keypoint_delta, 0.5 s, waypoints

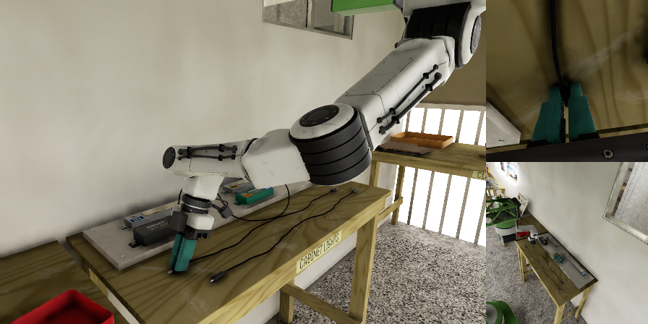R -143 398 607, -27 92 -28, 72 0 -69, 11. Base. Camera 416, 0 26 97, 100 0 0

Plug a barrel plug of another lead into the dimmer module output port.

R488384514554516568543519587 B500500500
